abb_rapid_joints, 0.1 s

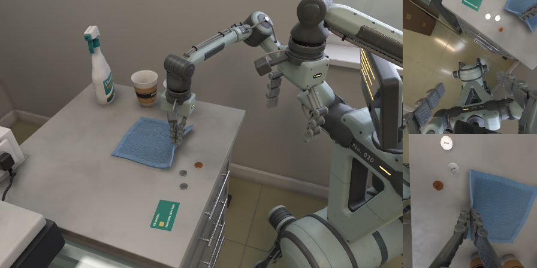R joints -33 137 41 87 123 -89 -19, 559 -325 43, 5 -6 -100, 70 -71 8, 2. L joints 160 2 -120 65 -19 106 -127, 405 -42 256, 0 0 -100, 0 -100 0, 116. Torso joints 204. Camera 807 368 690, -33 -68 -65, -90 43 0
T_ROB_R: MoveAbsJ [-32.7,136.8,40.6,87.1,123.5,-88.5,-18.7], vmax, fine, tool0;
T_ROB_R: g_MoveTo 2.4;
T_ROB_L: MoveAbsJ [160.4,1.9,-120.3,64.5,-18.6,106.0,-127.3], vmax, fine, tool0;
T_ROB_L: g_MoveTo 116.0;
Set_torso [203.9];

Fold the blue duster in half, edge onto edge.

T_ROB_R: MoveAbsJ [-32.6,137.5,41.1,84.2,118.1,-87.9,-20.8], vmax, fine, tool0;
T_ROB_R: g_MoveTo 0.0;
T_ROB_L: MoveAbsJ [160.3,1.9,-120.3,64.5,-18.6,106.0,-127.3], vmax, fine, tool0;
